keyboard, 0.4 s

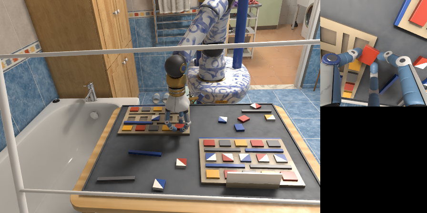R 29 535 717, 0 100 -1, -28 -1 -96, 29, tips 0 -35 147, 14 9 146, -14 9 146. Base. Camera 593, -4 52 85, 100 8 0

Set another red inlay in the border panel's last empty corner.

> d5 f8 w15 q7 x15 index 1 0 0 middle -1 0 0
